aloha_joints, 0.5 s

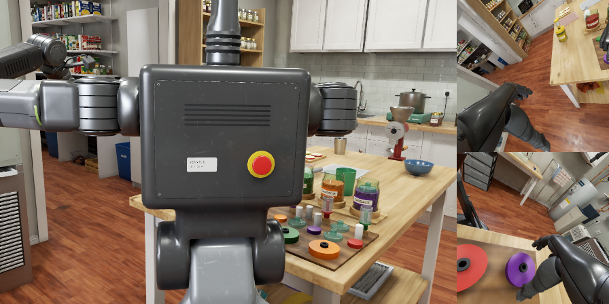R joints 82 30 -104 78 124 -54 -73, 462 -69 69, 0 0 -100, -25 97 0, 96, tips 15 -9 124, 24 102 125, 6 103 125, -10 40 67, -21 39 60. L joints 86 84 -65 116 87 -74 19, 410 364 320, 0 0 -100, -97 25 0, 96, tips 15 12 123, 21 -106 124, 4 -106 125, -13 -107 122, -28 -104 102. Torso joints 387. Base. Camera -704 87 480, 97 -14 -21, -14 -99 3
[1.507, 1.460, -1.133, 2.033, 1.520, -1.294, 0.335, 1.00, 0.015, 0.012, 0.123, 0.021, -0.106, 0.124, 0.004, -0.106, 0.125, -0.013, -0.107, 0.122, -0.028, -0.104, 0.102, 1.433, 0.528, -1.811, 1.364, 2.167, -0.947, -1.279, 1.00, 0.015, -0.009, 0.124, 0.024, 0.102, 0.125, 0.006, 0.103, 0.125, -0.010, 0.040, 0.067, -0.021, 0.039, 0.060, 0.387, 0.000, 0.000, 0.000]

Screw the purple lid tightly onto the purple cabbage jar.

[1.507, 1.460, -1.133, 2.032, 1.521, -1.294, 0.335, 1.00, 0.015, 0.012, 0.123, 0.021, -0.106, 0.124, 0.004, -0.106, 0.125, -0.013, -0.107, 0.122, -0.028, -0.104, 0.102, 1.359, 0.502, -1.811, 1.302, 2.154, -0.920, -1.335, 1.00, 0.015, -0.008, 0.124, 0.024, 0.103, 0.125, 0.006, 0.103, 0.125, -0.010, 0.040, 0.067, -0.021, 0.039, 0.060, 0.386, 0.000, 0.000, 0.000]
